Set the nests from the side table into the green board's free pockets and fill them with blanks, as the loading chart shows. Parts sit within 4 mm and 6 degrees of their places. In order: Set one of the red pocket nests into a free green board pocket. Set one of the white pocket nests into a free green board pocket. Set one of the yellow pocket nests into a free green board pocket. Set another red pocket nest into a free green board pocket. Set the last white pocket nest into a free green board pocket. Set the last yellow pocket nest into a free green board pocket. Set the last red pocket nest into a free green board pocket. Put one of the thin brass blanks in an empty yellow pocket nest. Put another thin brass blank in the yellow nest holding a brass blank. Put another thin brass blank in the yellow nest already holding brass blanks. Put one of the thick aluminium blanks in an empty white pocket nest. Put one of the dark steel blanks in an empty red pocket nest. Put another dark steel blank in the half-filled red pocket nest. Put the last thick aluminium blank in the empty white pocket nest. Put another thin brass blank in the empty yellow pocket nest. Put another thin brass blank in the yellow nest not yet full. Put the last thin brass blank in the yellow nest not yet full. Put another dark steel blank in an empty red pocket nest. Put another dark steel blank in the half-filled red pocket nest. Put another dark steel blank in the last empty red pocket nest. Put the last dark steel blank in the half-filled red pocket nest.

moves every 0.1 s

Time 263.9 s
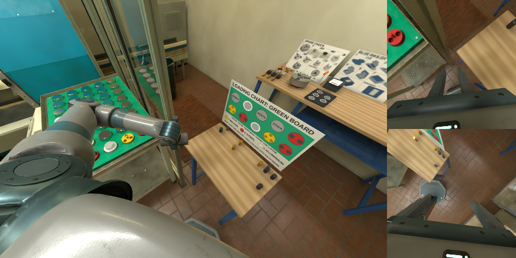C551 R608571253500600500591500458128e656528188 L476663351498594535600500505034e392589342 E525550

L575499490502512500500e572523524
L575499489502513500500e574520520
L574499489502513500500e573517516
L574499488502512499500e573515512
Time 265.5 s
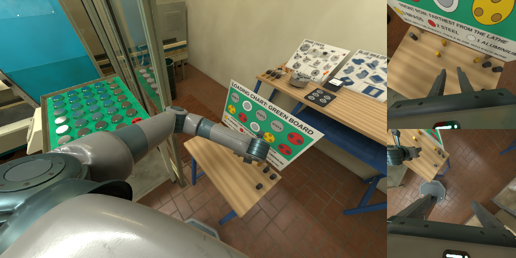C550 R607571253500600500591500458128e655528188 L565666337516591539592501461034e476601346 E525550

L511511496
hold
hold
L499500500
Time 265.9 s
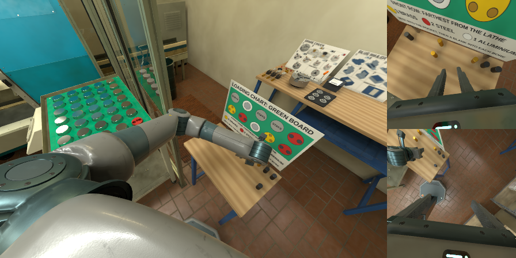C551 R607571253500600500591500458128e655528188 L568669336516591539592500461034e479602344 E525550

hold
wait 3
L497499500
hold
hold
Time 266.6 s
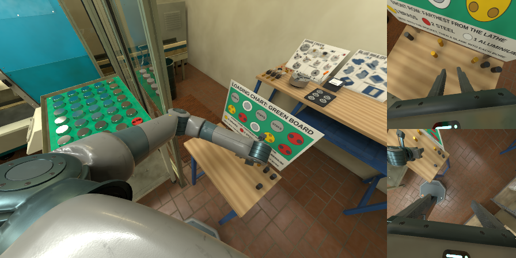C551 R607571253500600500591500458128e655528188 L567669337517591539592500461034e478602344 E525550

hold
hold
Le499504498
Le497513493
Le495523487
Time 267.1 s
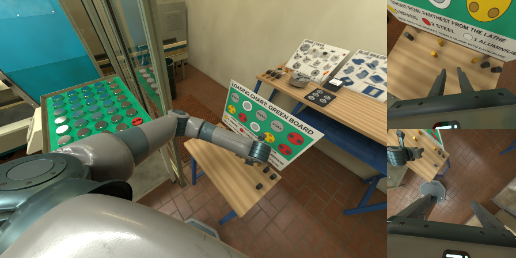C551 R607571253500600500591500458128e655528188 L567669337517591539592500460034e478604343 E525550

Le494528483
Le495526484
hold
hold
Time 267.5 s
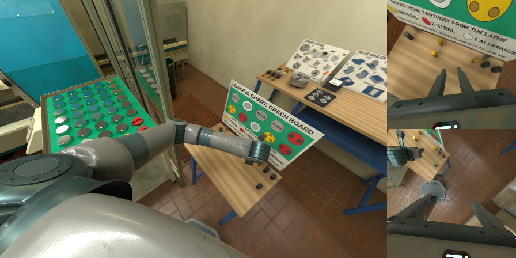C550 R607571253500600500591500458128e655528188 L567669337517591539592500460034e476611339 E525550

L498499500
hold
hold
L498499504
L497499508
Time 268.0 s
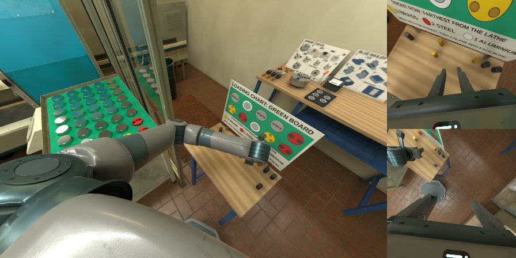C551 R607571253500600500591500458128e655528188 L567669337517591539592500460034e476612338 E525550

L494499518498500500500
L490499526495500501500
L485500536491500503500
L481501542488500505500
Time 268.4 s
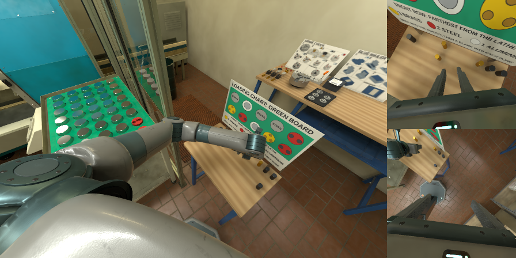C550 R607571253500600500591500458128e655528188 L565669343516592536592500461034e472610341 E525550

L481500543488500505500
L483499539491500504500
L488499529
L492499520
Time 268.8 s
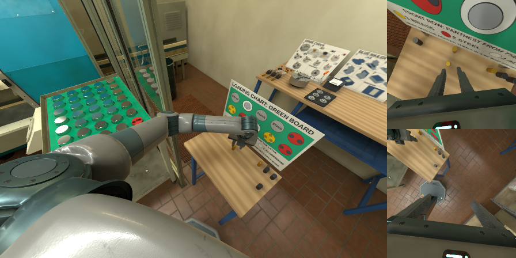C551 R607571253500600500591500458128e655528187 L560669357510596524592500461034e468606345 E525550

L496499511499500500500
hold
hold
hold
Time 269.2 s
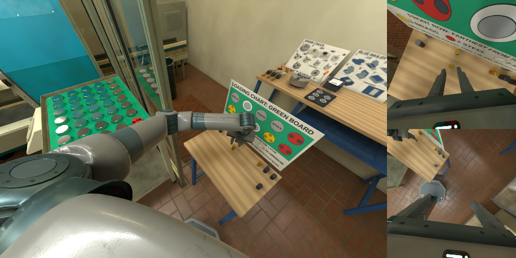C551 R607571253500600500591500458128e655528188 L559669360510597524592500461034e467605346 E525550

hold
L499504501
L500510503
L501519505
L502524506e505505495
